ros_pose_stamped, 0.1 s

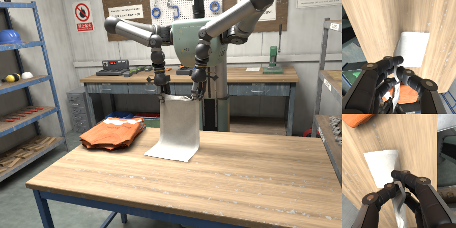R 392 -90 1044, 9 11 -99, -100 1 -9, 0, tips 0 -4 145, 23 -5 143, 0 12 149, -23 -4 144. L 395 109 1074, 10 -17 -98, 100 1 10, 0, tips 0 4 142, 23 -1 143, 0 -13 147, -23 -1 144. Base. Camera 1579 657 1449, -81 -48 -33, -49 87 -8
right_pose: {position: {x: 0.3921, y: -0.0898, z: 1.0441}, orientation: {x: -0.702, y: 0.709, z: 0.005, w: 0.071}}
right_gripper: {position: 0.0000}
right_thumb: {thumb_x: 0.0000, thumb_y: -0.0044, thumb_z: 0.1446}
right_index: {index_x: 0.0230, index_y: -0.0054, index_z: 0.1432}
right_middle: {middle_x: 0.0000, middle_y: 0.0118, middle_z: 0.1494}
right_ring: {ring_x: -0.0230, ring_y: -0.0042, ring_z: 0.1443}
left_pose: {position: {x: 0.3953, y: 0.1089, z: 1.0744}, orientation: {x: 0.703, y: 0.705, z: -0.026, w: 0.095}}
left_gripper: {position: 0.0000}
left_thumb: {thumb_x: 0.0000, thumb_y: 0.0036, thumb_z: 0.1421}
left_index: {index_x: 0.0230, index_y: -0.0012, index_z: 0.1432}
left_middle: {middle_x: 0.0000, middle_y: -0.0130, middle_z: 0.1475}
left_ring: {ring_x: -0.0230, ring_y: -0.0012, ring_z: 0.1437}
base: {forward: 0.0000, left: 0.0000, turn_left: 0.000}

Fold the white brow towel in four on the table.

right_pose: {position: {x: 0.3667, y: -0.0894, z: 1.0224}, orientation: {x: -0.705, y: 0.707, z: 0.020, w: 0.058}}
right_thumb: {thumb_x: 0.0000, thumb_y: 0.0106, thumb_z: 0.1364}
right_index: {index_x: 0.0230, index_y: -0.0053, index_z: 0.1429}
right_middle: {middle_x: 0.0000, middle_y: -0.0047, middle_z: 0.1426}
right_ring: {ring_x: -0.0230, ring_y: -0.0068, ring_z: 0.1429}
left_pose: {position: {x: 0.3699, y: 0.1095, z: 1.0527}, orientation: {x: 0.702, y: 0.707, z: -0.038, w: 0.076}}
left_thumb: {thumb_x: 0.0000, thumb_y: -0.0053, thumb_z: 0.1373}
left_index: {index_x: 0.0230, index_y: -0.0017, index_z: 0.1439}
left_middle: {middle_x: 0.0000, middle_y: 0.0001, middle_z: 0.1424}
left_ring: {ring_x: -0.0230, ring_y: -0.0011, ring_z: 0.1437}
base: {forward: -0.0001, left: 0.0001, turn_left: 0.000}
